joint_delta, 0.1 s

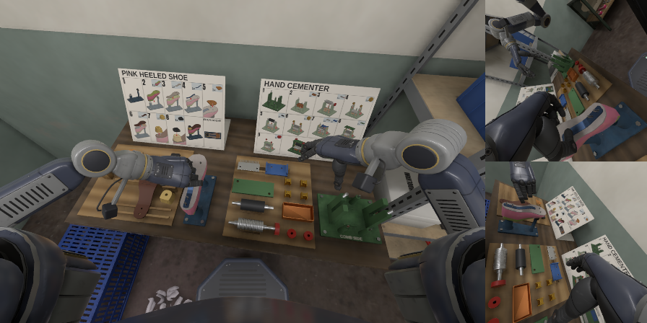R joints 82 57 -76 130 72 -84 -2, 362 -204 251, 0 0 -100, 76 64 0, 96, tips 15 -12 123, 21 106 124, 4 106 125, -13 107 122, -28 104 102. L joints 82 76 -104 121 100 -49 -76, 361 160 191, 37 -10 -92, 14 99 -5, 14, tips 17 -27 107, 17 -68 108, 6 -43 73, -10 -40 63, -22 -40 56. Torso joints 649. Base. Head 0 57. Camera 102 0 697, 54 0 -84, 0 -100 0

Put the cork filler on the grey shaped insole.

L500504508503505496504501t500500500i500501500m500500501r500500502l500500501 B500500500
